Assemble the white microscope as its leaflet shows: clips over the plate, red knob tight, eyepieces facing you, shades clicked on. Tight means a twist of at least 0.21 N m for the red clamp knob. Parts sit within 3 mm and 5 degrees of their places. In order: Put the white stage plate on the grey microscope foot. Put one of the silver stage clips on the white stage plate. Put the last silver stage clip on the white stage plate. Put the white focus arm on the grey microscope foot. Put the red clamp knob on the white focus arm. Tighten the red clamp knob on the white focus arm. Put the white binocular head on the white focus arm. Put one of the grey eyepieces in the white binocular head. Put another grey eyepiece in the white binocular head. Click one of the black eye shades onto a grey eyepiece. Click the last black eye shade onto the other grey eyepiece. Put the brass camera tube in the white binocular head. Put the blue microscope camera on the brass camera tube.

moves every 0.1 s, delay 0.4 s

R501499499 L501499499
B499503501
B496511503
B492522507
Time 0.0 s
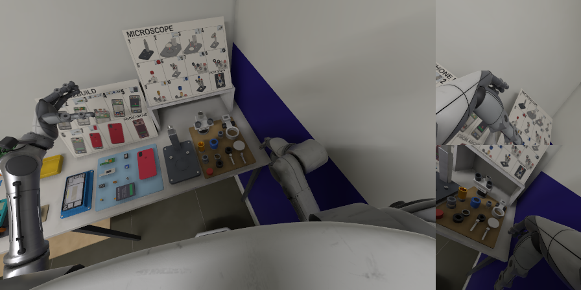C557 R554645329500600500480500598104t509490633i525612635m507613635r489613631e589638236 L393586348577500564562527426103t509510633i525388635m507387635r489387631e394628220 E489556

B488533510
B484543513
B480552516
B478558518
B477562519
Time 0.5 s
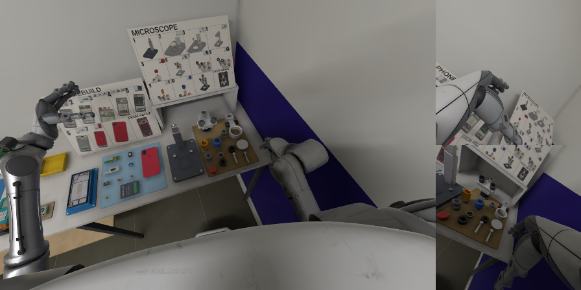C557 R554646329500600499480500598104t509490633i525612635m507613635r489613631e587638235 L392586348577501564562527426103t509510633i525388635m507387635r489387631e392628219 E489556

R500500499 B476564520
B475564520
B476562519
B478558518
B481551516
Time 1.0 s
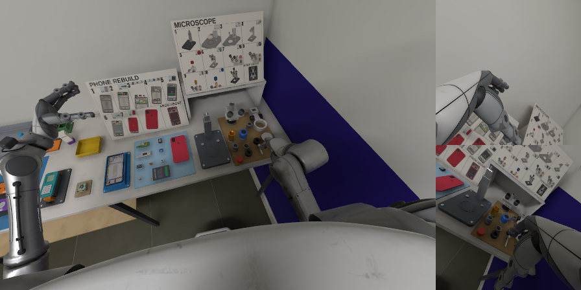C557 R554645329500600500480500598104t509490633i525612635m507613635r489613631e593638237 L393586348577500564562527426103t509510633i525388635m507387635r489387631e397628222 E489556

B484543513
B488533510
B492522507
B496511504
hold
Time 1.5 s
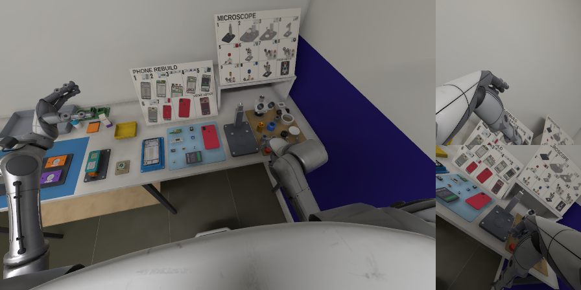C557 R555645330501600500480500598104t509490633i525612635m507613635r489613631e593638237 L393586349577500564562527426103t509510633i525388635m507387635r489387631e397628223 E489556

hold
hold
hold
hold
hold
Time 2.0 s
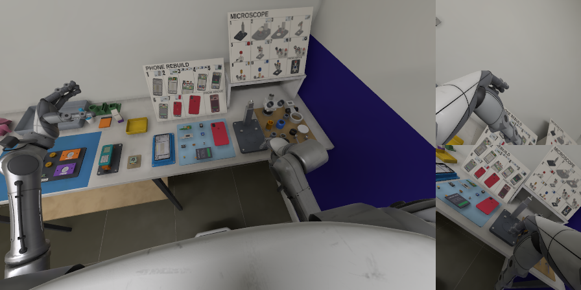C557 R555645330500600500480500598104t509490633i525612635m507613635r489613631e590638236 L393586349577500564562527426103t509510633i525388635m507387635r489387631e394628221 E489556

hold
hold
E495498
E475491
E448482
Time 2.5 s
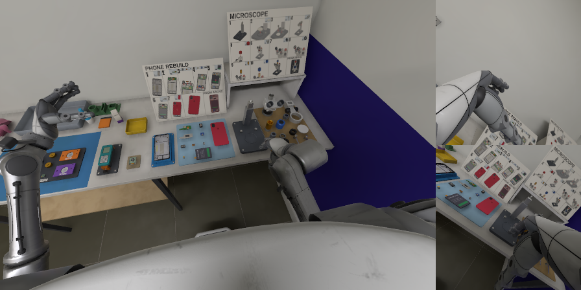C557 R554645329500600500480500598104t509490633i525612635m507613635r489613631e590638236 L393586349577500564562527426103t509510633i525388635m507387635r489387631e394628220 E489556

E429475
E432476
E454484
hold
hold
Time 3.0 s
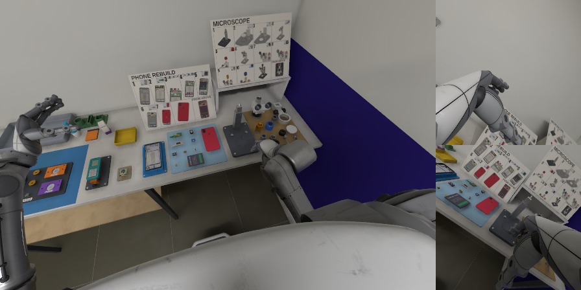C554 R542646334500600500469500595104t509490633i525612635m507613635r489613631e588639245 L380587334569500573570527434103t509510633i525388635m507387635r489387631e396629207 E483554

hold
hold
hold
hold
hold
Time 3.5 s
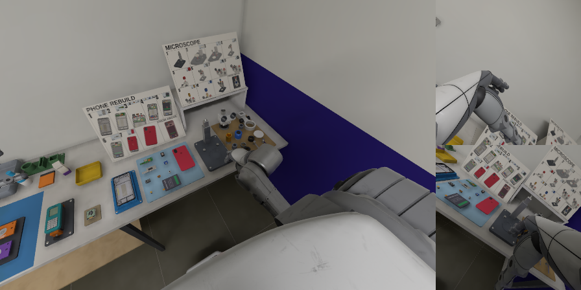C550 R521648338500600500451500587104t509490633i525612635m507613635r489613631e583640260 L361588306553500585582527449103t509510633i525388635m507387635r489387631e402631184 E471550

Rr500496501
Rr499475498
Ri501500500r499439478
Rr500437450
Rr502462445
Rr502490463
hold
Rr500500496
R502500500t501504501i500497501m500498500 L502499500
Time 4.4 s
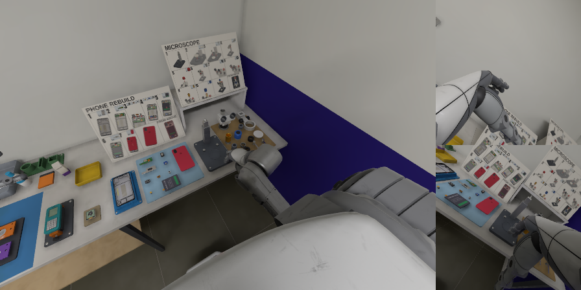C550 R521648338500600500450500587104t509490633i525612635m507613635r487566621e583640261 L361588306553500585582527449103t509510633i525388635m507387635r489387631e403631184 E471550

R504501504500501500500t501508501i500494501m500494500r500500499 L506501501499501501500
R507502511500502499500t502510500i500491500m500491500 L513504504498502503500
R511504520499503499500t502510500i500490500m500489500 L522508508496503505500
R517506528499504498500t502510500i500491499m500489500 L531511512494504507500
R522507536499506498500t501504500i500496500m500495500 L539514515493505509500
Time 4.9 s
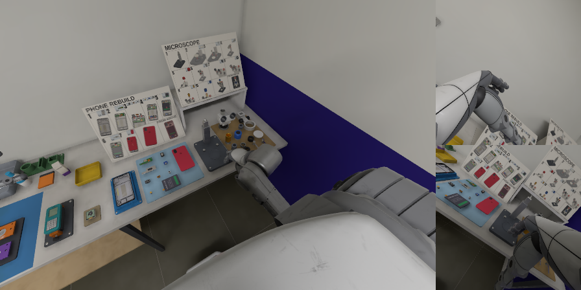C550 R521648338500600500450500587104t509491633i526612635m507612635r489544572e583640261 L361588306553500585582527449103t509510633i525388635m507387635r489387631e403631184 E471550

R524507541499508498500t501504500i500496500m500495500 L544515517493506510500
R525507542499509498500t500501500i500499500m500499500 L545516517493507511500
R525506542500509498500t500510500i500494500m500495500r500500498 L544517517493507511500
R525505542500509498500t500501500i500499500m500498500r499500500 L544517517493507512500
R525504542500510499500t500503500i500498500m500498500r500500501 L545517517494507513500e508506516
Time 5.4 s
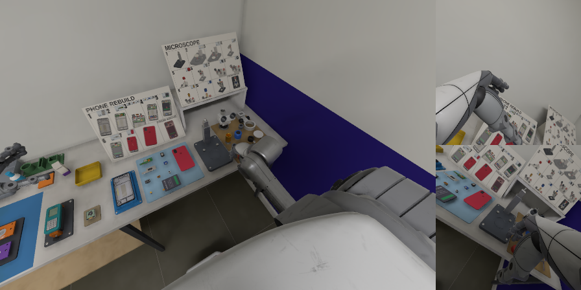C550 R527650350503600498456503590075t511506634i526597635m506598635r489543571e585640268 L373594311557513581576530442103t509510633i525388635m507387635r489387631e404632185 E471550

R525504543501511499500t499497500r500500501 L545517517495508513500e509506517
R525503543502511499500 L545517517496508513500e508506518
R524503542502512499500 L545517517496508513500
R524502542502512500500 L544517516496507513500
R525502542502513500500 L544517516497507514500
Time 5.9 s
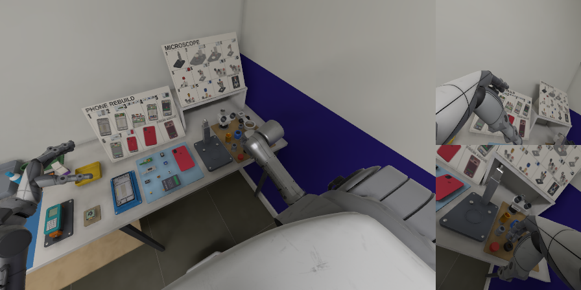C550 R539654372505600495471506596068t512510634i526594636m506594635r489543571e584638282 L396604320561534571562536430103t509510633i525388635m507387635r489387631e408635191 E471550

R525503542503513500500 L544517516498508514500
R525504541503513501500 L545517517498508514500
R524506540503513501500 L544517517499508514500
R522511537504513501500 L544517516500508514500
R519516532504511501500 L541516514500507513500
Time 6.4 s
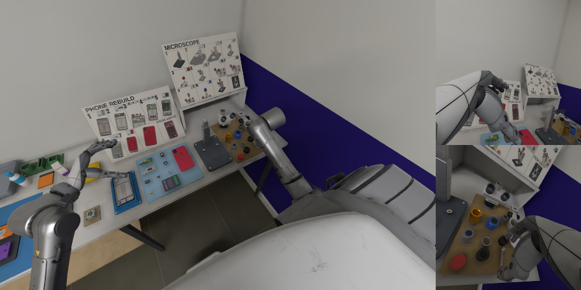C550 R551656395504600495492505600069t512509634i526593636m506594635r489543571e582634296 L419614329559554560542543420103t509510633i525388635m507387635r489387631e413638200 E471550

R512519520503507501500 L533513511500506511500
R506518509502504500500 L525509508501505508500
R501513501 L515505504501503505500
R499506499 L507502501500502503500
hold
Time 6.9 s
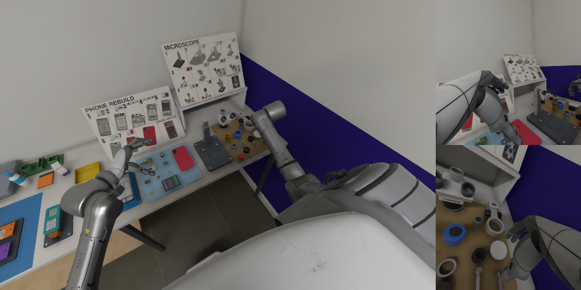C550 R563661415500600498514502599069t512509634i526593636m506594635r489543571e577630307 L441624338551569551519549415103t509510633i525388635m507387635r489387631e419640211 E471550

L500500499500500500500
hold
R500499498
hold
hold
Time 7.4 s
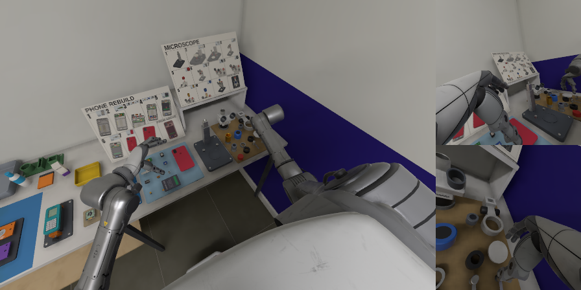C550 R564667418500600500517501598069t512509634i526593636m506594635r489543571e575630308 L448627341547573549510550414103t509510633i525388635m507387635r489387631e420640215 E471550

hold
hold
R499498498 L499498498
R499497498 L499498497
L499498497
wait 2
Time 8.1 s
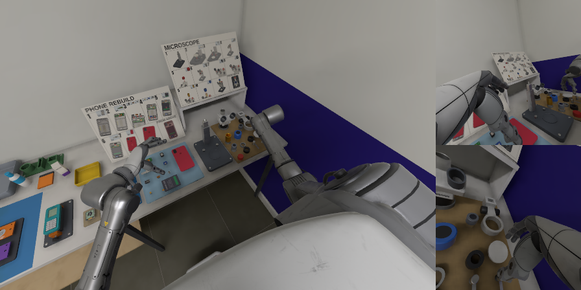C550 R564667418500600500517500598069t512509634i526593636m506594635r489543571e575630307 L448628341548573549510550414103t509510633i525388635m507387635r489387631e421640215 E471550

hold
R499502501
R499506503501500500500
R498509506
R498510507
R498511505
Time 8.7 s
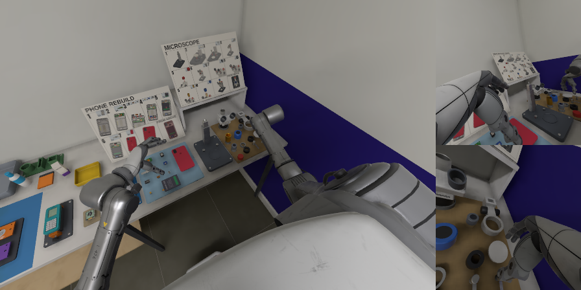C550 R564667418500600500517500598069t512509634i526593636m506594635r489543571e575631307 L448627340548573549510550414103t509510633i525388635m507387635r489387631e420640214 E471550

R499512501t500501500i500499500m500498500
R499512498t501504500i500495500m500495500
R500510498
R500505498t501504500i500495500m500495500
Rt501504500i500495500m500495500
